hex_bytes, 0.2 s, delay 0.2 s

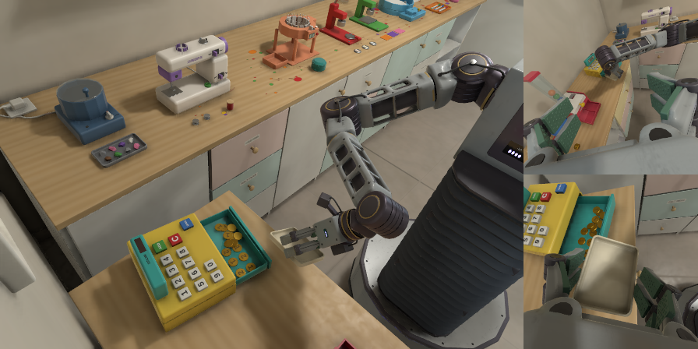R 156 705 467, -51 82 24, 79 35 49, 89. L 543 435 325, -84 47 29, 33 1 94, 112. Camera 818, 6 72 70, 100 -8 0

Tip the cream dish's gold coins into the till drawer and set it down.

6AC8758207258C25D149E803805802800800800000
